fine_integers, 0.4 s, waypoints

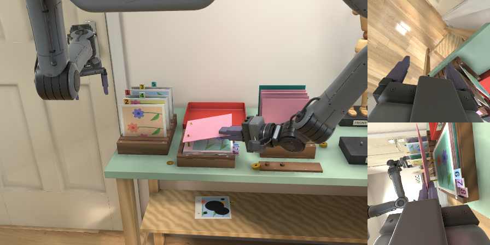R 207 -149 101, 41 89 -18, 1 -20 -98, 5. L 410 333 147, 0 0 -100, 50 -87 0, 94. Base. Camera -773 -166 599, 90 13 -43, 12 -99 -4
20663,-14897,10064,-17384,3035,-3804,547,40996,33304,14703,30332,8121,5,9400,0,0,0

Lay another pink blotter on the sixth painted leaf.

20664,-14925,7310,-17394,3037,-3803,0,41013,33319,14683,30332,8122,6,9400,-1,0,0
